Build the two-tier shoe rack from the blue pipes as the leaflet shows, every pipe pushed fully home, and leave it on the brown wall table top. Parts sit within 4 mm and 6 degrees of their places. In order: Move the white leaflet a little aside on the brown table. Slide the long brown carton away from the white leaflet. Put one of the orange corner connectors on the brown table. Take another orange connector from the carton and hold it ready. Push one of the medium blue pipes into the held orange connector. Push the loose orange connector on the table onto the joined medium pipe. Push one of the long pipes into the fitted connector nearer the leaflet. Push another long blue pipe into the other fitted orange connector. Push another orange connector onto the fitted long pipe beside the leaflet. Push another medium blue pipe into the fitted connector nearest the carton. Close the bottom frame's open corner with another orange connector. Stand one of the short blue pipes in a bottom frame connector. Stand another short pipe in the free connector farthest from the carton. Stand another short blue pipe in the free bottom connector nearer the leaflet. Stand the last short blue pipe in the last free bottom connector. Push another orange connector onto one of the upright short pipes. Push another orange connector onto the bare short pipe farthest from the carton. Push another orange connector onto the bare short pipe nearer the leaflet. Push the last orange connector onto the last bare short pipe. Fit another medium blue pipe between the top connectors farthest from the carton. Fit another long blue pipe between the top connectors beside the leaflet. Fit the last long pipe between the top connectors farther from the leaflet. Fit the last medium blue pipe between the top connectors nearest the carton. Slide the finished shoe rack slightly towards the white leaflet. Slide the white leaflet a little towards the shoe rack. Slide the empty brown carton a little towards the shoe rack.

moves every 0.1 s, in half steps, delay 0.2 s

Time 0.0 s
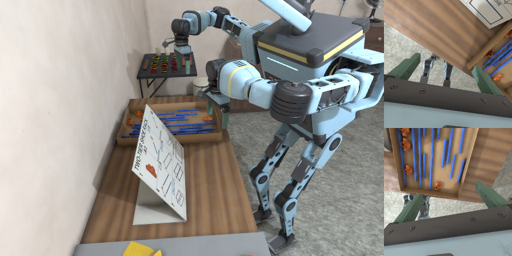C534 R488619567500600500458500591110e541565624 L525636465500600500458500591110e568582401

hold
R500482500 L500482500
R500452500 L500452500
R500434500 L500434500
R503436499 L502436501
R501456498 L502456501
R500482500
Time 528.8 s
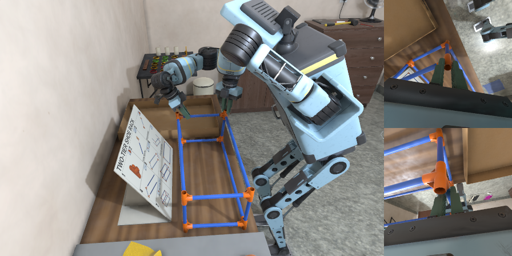C534 R495652500550587502496500600011e520600556 L539647502493600499577505437015e538553436

R498500499501498498500 L500500500497508503500
L499500502494518504500
R502500501500498500500 L499500502492520505500
R501500503500496500500 L497500501492518505500
L496500500496512500500
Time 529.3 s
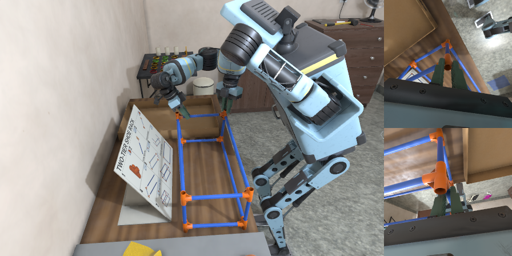C534 R495652500551586503495500600011e520600555 L539647502490599497572505430015e538553437

R500500500500500500500 L494500498
L493500497500500496500
L494500500
R500500500500502500500
R501500498500504500500 L497500501500500500500
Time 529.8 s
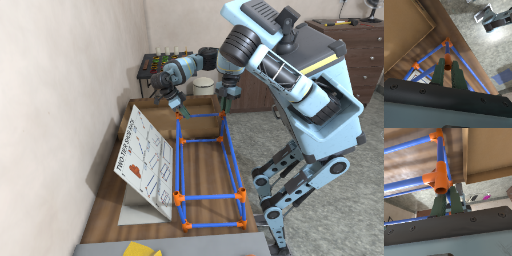C534 R495652500551586503494500600011e520600555 L537647502491599494567502425015e537554438

R501500498500504500500
R501500498500504500500
L498500499500498500500
L497500501501494498500
L497500501501492498500
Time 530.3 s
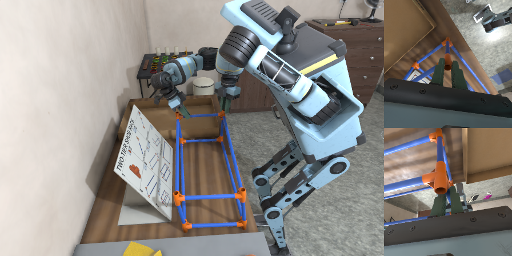C534 R495652500551586502496500600011e520600555 L537647502492599494567501426015e537554438

L497500501503492499500
R500500500500500500500 L497500501502492501500
L497500501500492500500
hold
hold
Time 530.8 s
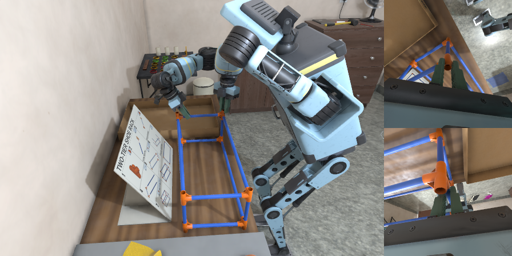C534 R495652500550586502496500600011e520600555 L536647502493600494573501432015e537554438

hold
L498500499501500498500
L496500499
L494500500500500496500
L494500500
hold
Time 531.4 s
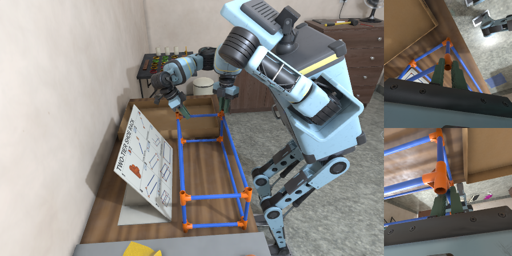C534 R495652500550586502496500600011e520600555 L535647502494600494573500432015e536555437

hold
hold
hold
L498500499501500498500
R502500501
